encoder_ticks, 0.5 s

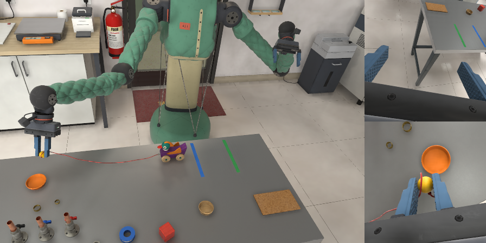R joints 68 13 24 45 -9 -83 162, 1105 -601 119, 48 -7 -88, -14 -99 0, 23. L joints 2 49 30 143 -123 83 22, 576 462 274, 87 -14 -47, -13 -99 5, 110. Torso joints 580. Camera 1817 -163 899, -76 7 -64, 3 100 7
2816,2193,2317,2564,1947,1098,3889,23,2072,2611,2395,3675,654,2988,2303,110,580

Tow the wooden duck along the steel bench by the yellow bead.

2757,2132,2312,2620,1929,1113,3925,0,2073,2611,2394,3675,654,2989,2304,110,580
